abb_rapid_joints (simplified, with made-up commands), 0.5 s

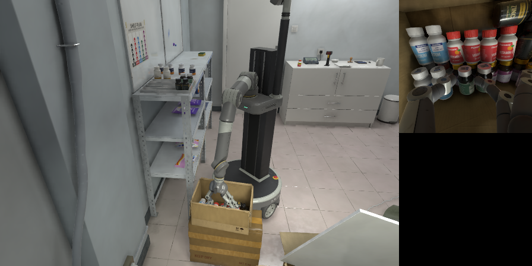R joints -30 85 -2 79 19 8 -114, 575 279 483, 14 9 -99, -51 86 1, 40, tips 0 -33 176, 30 122 160, 0 30 178, -30 124 157. Torso joints 739. Base. Camera 1325 1140 1577, -53 -72 -46, -80 60 -3
MoveAbsJ [-29.7,84.6,-2.0,78.9,18.7,8.2,-113.5], v10, fine, tool0;
g_MoveTo 39.6;
Set_thumb [0.0,-32.6,175.8];
Set_index [30.3,121.8,159.6];
Set_middle [0.0,30.3,178.1];
Set_ring [-30.3,124.4,156.8];
Set_torso [738.7];
Set_base [0.0,0.0,0.0];

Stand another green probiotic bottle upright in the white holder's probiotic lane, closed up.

MoveAbsJ [-29.8,90.0,-2.6,73.3,18.3,8.4,-112.8], v80, fine, tool0;
Set_thumb [0.0,-33.2,175.7];
Set_index [30.3,125.6,155.9];
Set_middle [0.0,29.7,178.0];
Set_ring [-30.3,124.0,157.4];
